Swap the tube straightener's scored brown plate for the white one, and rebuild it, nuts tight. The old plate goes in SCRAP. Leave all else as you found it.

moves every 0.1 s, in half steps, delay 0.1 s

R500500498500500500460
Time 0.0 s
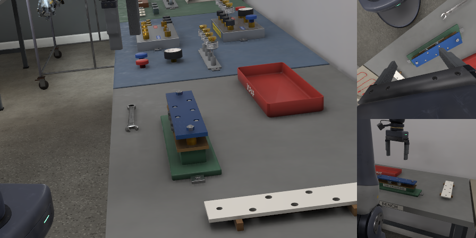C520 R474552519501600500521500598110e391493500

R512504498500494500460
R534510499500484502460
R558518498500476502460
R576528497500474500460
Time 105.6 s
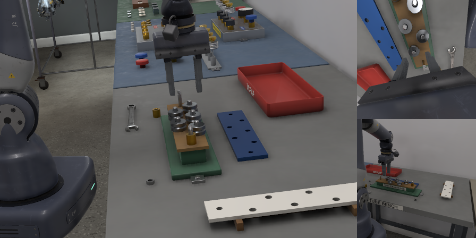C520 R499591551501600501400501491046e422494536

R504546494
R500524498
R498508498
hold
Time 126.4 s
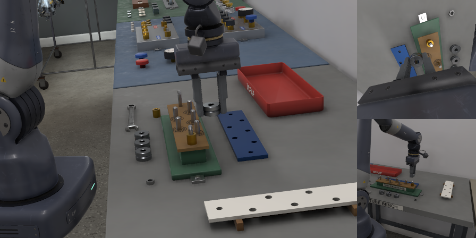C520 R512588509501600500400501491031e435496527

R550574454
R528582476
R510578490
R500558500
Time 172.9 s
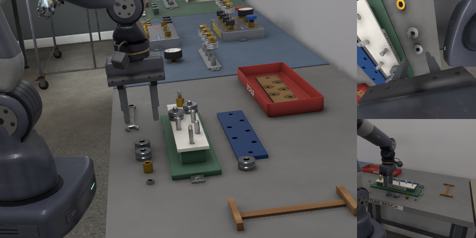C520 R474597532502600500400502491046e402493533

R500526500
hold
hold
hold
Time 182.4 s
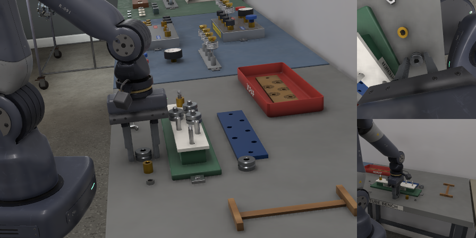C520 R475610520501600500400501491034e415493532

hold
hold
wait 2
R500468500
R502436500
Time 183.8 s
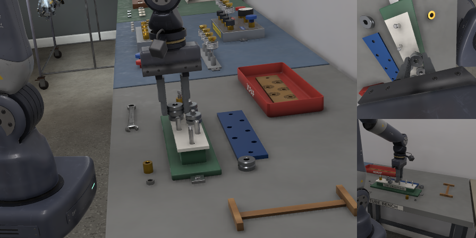C520 R493591525501600500400501491031e417493532

hold
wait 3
R498498498
hold
hold
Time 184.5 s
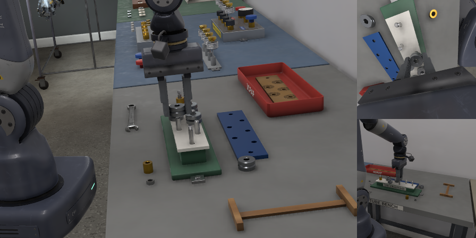C520 R493591525501600500400501491031e418493532

hold
R498506498
R500514498
R500520500
R500524500
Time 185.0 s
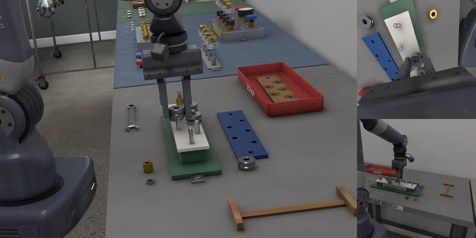C520 R493592525501600500400501491031e418493532

R500530498
R500528498
R500516498
R500504498
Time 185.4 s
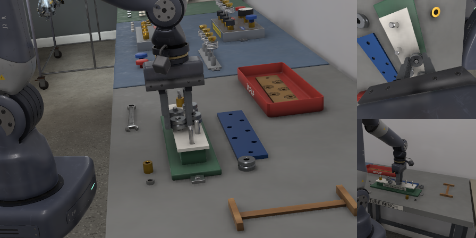C520 R493598525501600500400501491031e422493532

hold
hold
R500500498500500500515
hold
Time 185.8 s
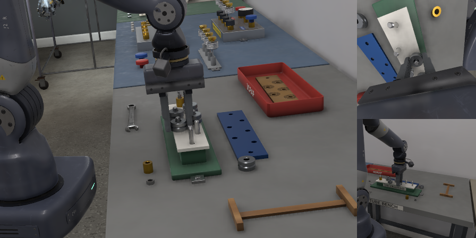C520 R493599525501600500400501491031e422493532

hold
hold
hold
hold
R498470498
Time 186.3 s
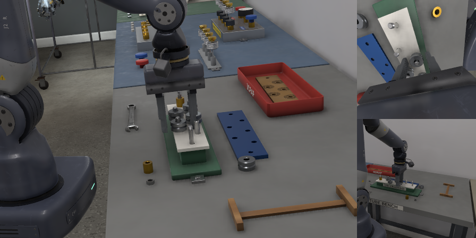C520 R493599525501600500400501491046e422494532

R502444494
R524446476
R550462454
R570482438500500500500
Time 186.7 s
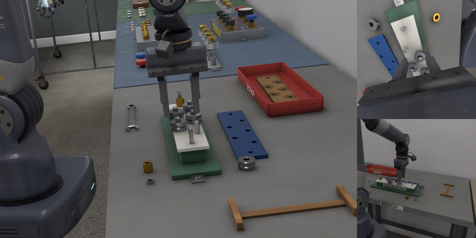C520 R497589521501600500400501491046e420493532

R577496429
R579506429
R576512431
R564536442
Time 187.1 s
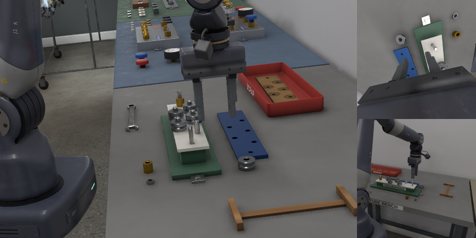C520 R514589506501600500400501491046e435497527

R552560454
R530566474
R510556490
R498530500
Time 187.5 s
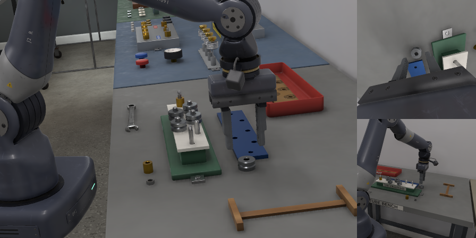C520 R523601498501600500400501491046e450503521

hold
hold
hold
hold
hold
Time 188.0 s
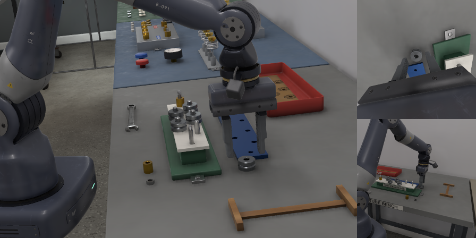C520 R523604498501600500400501491046e451504520

R500514500
R500526500
R500530500
R500524500
R500516500
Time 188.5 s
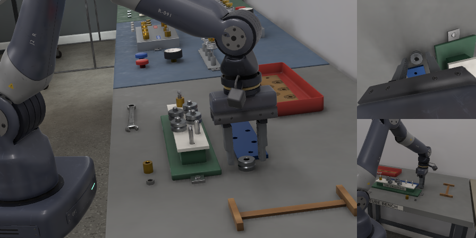C520 R523608498501600500400501491046e453505520

hold
hold
R498498500500500500460
R498498500500500500460
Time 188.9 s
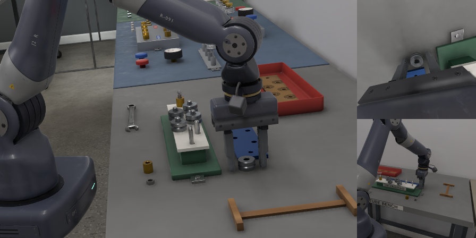C520 R523610498501600500400501491046e454506519

R498498500500500500460
R498498500500500500466
hold
hold
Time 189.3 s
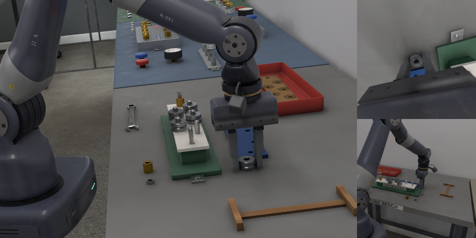C520 R523610498501600500400501491031e454506519

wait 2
R498470500
R496440500
R490414506
R480406514
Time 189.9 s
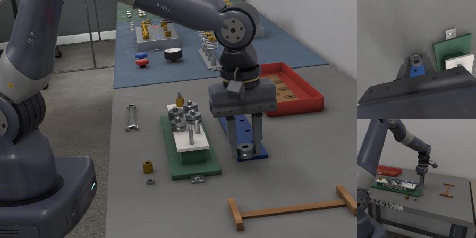C520 R523602499501600500400501491031e451504520

R456426536
R436454556
R424480569
R426498567
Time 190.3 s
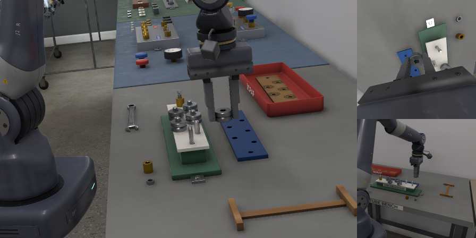C520 R513588508502600499400501491031e438497526

R442512550
R464518530
R484514512
R496504504
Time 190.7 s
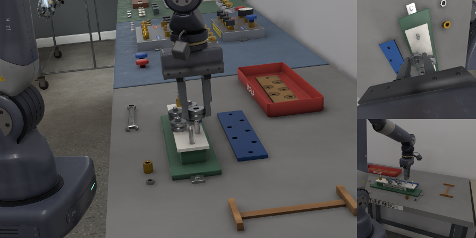C520 R502591517501600500400501491031e427494530

hold
hold
R500504498
R500512498
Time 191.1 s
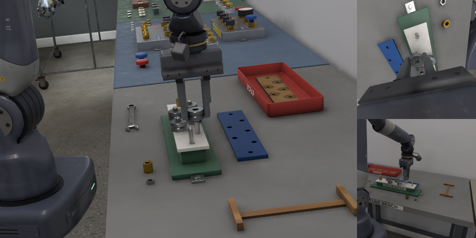C520 R502591518501600500400501491031e427494530

R500520498
R500524498
R500528500
R500526500
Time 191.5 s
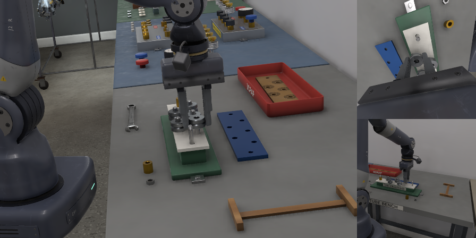C520 R502596517501600500400501491031e429495530

R500516500
hold
hold
R500502498500500498515
hold
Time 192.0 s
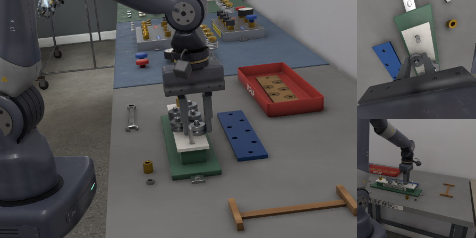C520 R502599518501600500400501491031e431495529

hold
hold
hold
R498498500
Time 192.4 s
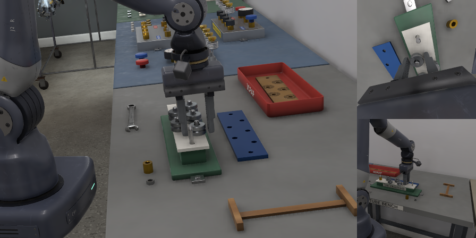C520 R503599517502600500400502491044e430495529

hold
hold
hold
R498472500
R492446496
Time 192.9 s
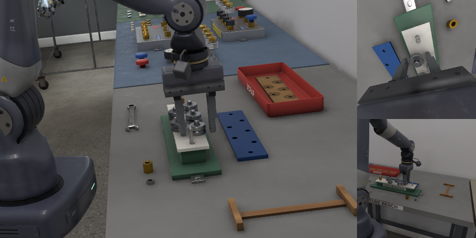C520 R502599518502600500400502491046e430495529

R466444482
R438464464500500500486
R418486453
R412508451
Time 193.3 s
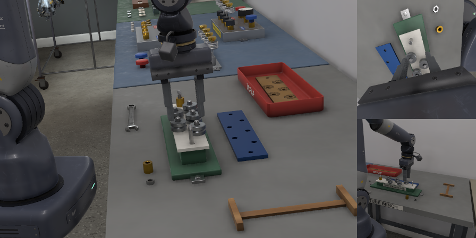C520 R496589514502600500400502491043e420493531

R424538457
R442564466500500502500
R468568480
R488558492
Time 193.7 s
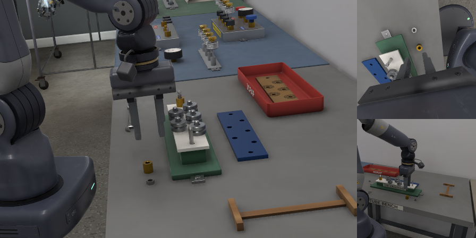C520 R479596505502600500400502491032e412493532

R498532498
R500510500
hold
hold
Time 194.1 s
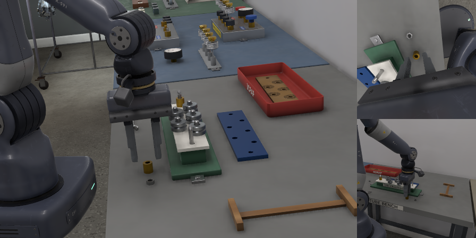C520 R478604504501600500400501491032e416493530

R500512498
R502526498
R502530498
R500526500
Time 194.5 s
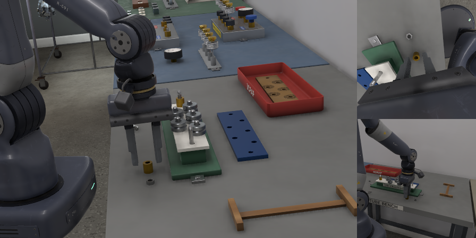C520 R478607504501600500400501491032e418493529

R500516500
hold
hold
R498500500500500500468
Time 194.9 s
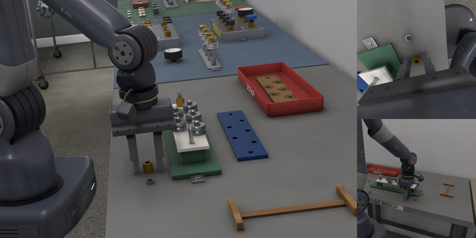C520 R478610504501600500400501491032e421493528

hold
R500500500
hold
hold
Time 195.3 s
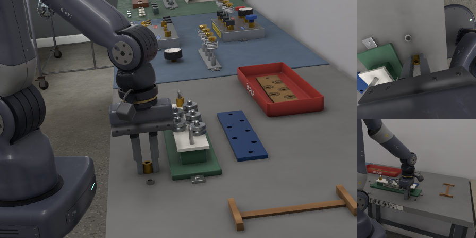C520 R478610504501600500400501491017e421493528

hold
R500474500
R500446500
R500422500
R506410500
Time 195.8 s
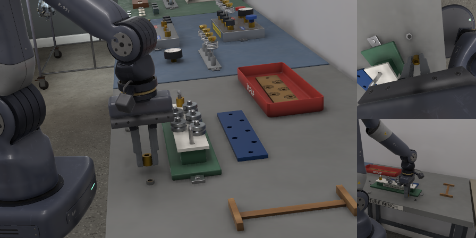C520 R478605504501600500400501491017e416493530

R530416502
R558432504
R578464505
R586488505
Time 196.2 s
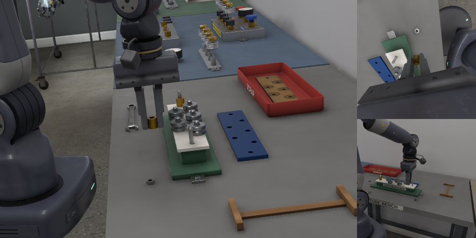C520 R484588504501600500400501491017e412493532

R566508504
R538518502
R516514502
R504504500
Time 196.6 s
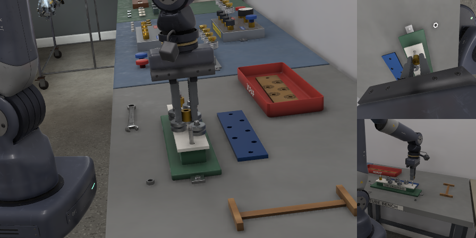C520 R499588505501600500400501491017e424494528

hold
hold
R500508500
R500516500
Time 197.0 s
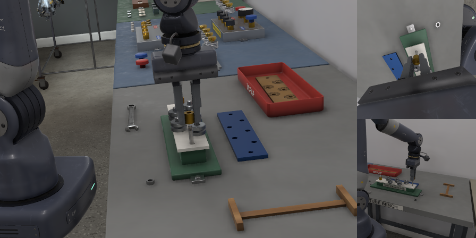C520 R499589505501600500400501491017e425494528

R500526500
R500534498
R500538498
R500536498
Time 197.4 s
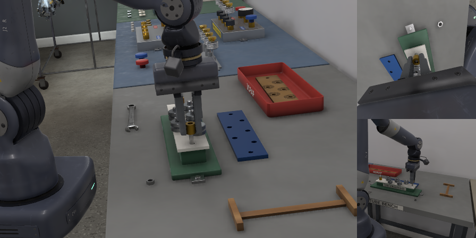C520 R499595505501600500400501491017e427495527

R502522498
hold
hold
hold
R500498498500500498515
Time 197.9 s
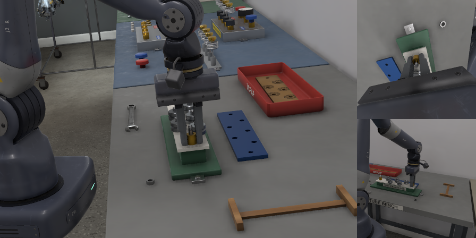C520 R499599505501600500400501491017e430495527

hold
hold
hold
hold
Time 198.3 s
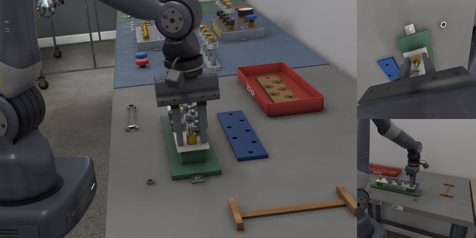C520 R499599505502600500400502491032e430495527

hold
R498468498
R502438502
R516434526
R534446552500500502540
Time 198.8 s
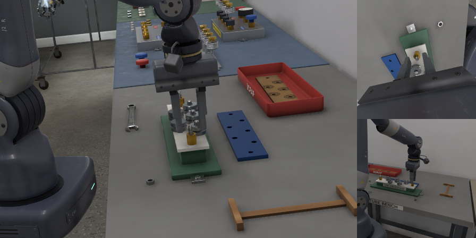C520 R500591506502600500400502491032e426494528

R551470572
R561492586
R563504592
R563510592
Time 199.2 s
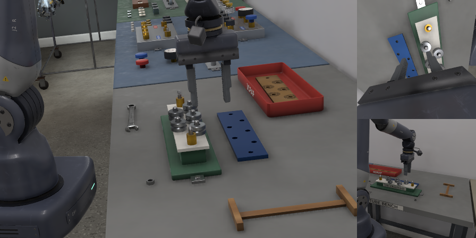C520 R512585523501600500400501491055e431495530

R557534582
R548558566
R530568540
R512560514
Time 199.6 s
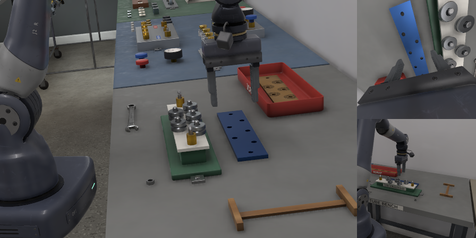C520 R523594539501600500400501491072e444500535

R502534502
hold
hold
R498498498
R498502498
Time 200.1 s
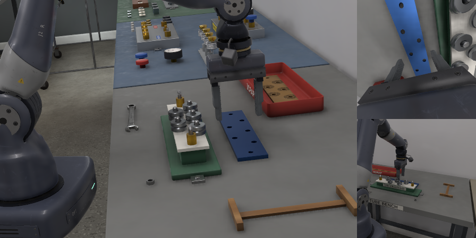C520 R524601540501600500400501491072e449502535

R500520498
R500540498
R500546498500502500500
R500540498
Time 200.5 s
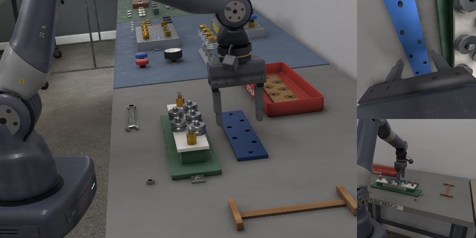C520 R524605540501600500400501491072e451503536

R500520498
R498506500
hold
R498498500500500500460
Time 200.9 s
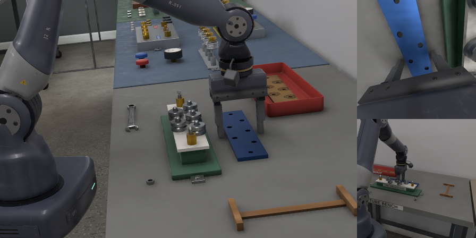C520 R524611540501600500400501492072e453504536

R498498498500500500460
R500498498500500500460
R500498498500500500460
R500498500500500498490
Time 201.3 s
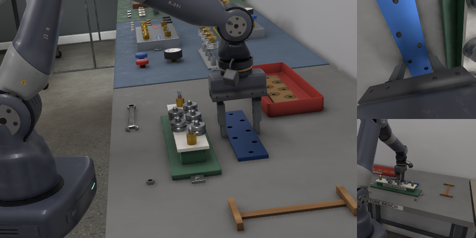C520 R524611540501600500400501492058e453504536

R498498500500500498490
R498498500500500500490
hold
hold
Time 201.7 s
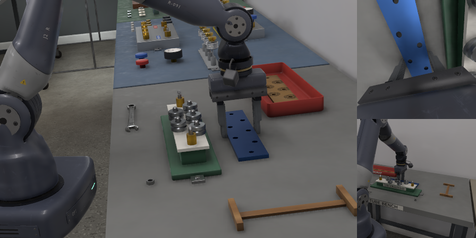C520 R524611540501600500400501492058e453504536

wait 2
R498472498
R496440498
R496412498
R490400498
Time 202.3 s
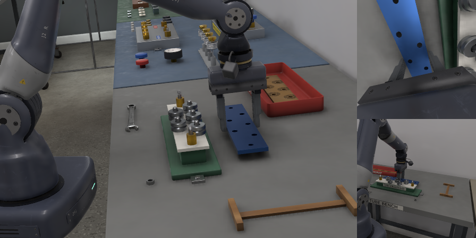C520 R524605540501600500400501492058e450503535

R466408492
R436430484
R412460479
R404488477
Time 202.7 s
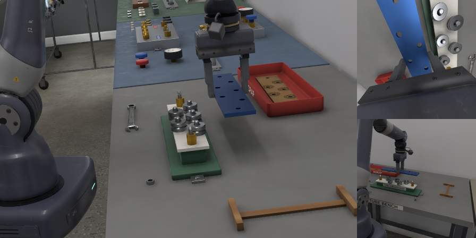C520 R517586538502600500400502492058e437497534

R412502479
R430506483500498500500
R458514488
R482518494
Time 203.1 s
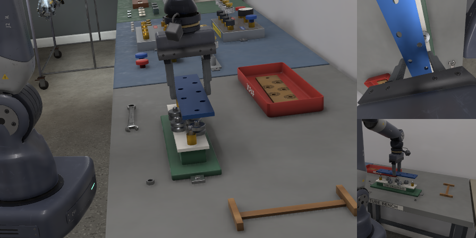C520 R499586534502600500400502491058e420493533

R494514498
hold
hold
hold
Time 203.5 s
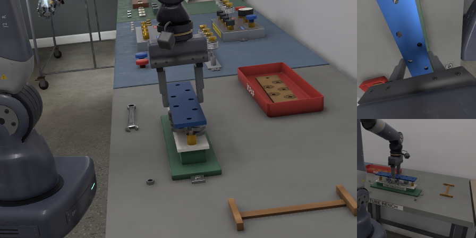C520 R497589533502600500400502491058e419493533

R500498500
R500502500
R500508498
R500514498
R500516500
R500512500
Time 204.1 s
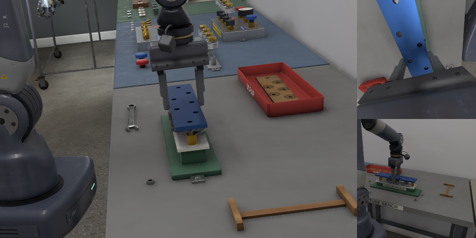C520 R497591533502600500400502491058e420493533

R500506498500502500500
R498500498
hold
hold
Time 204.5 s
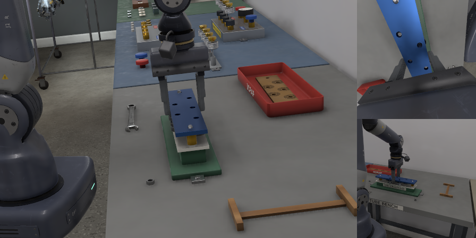C520 R497593533502600500400502492058e421493533

R500504500
R500508500
hold
R498500498
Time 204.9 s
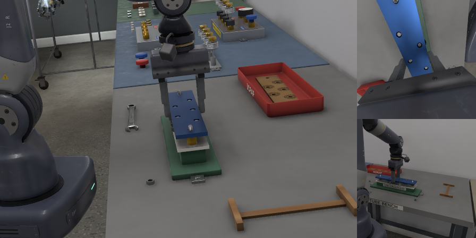C520 R497594533502600500400502492058e422493533

hold
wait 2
R500502500500500500514
hold
hold
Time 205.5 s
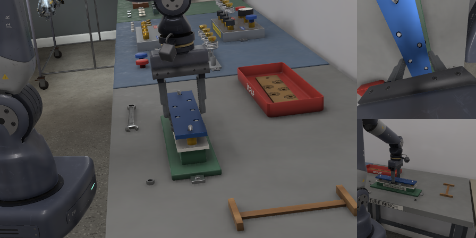C520 R497594533502600500400502492066e422493533

hold
hold
hold
R498472500
R498448506
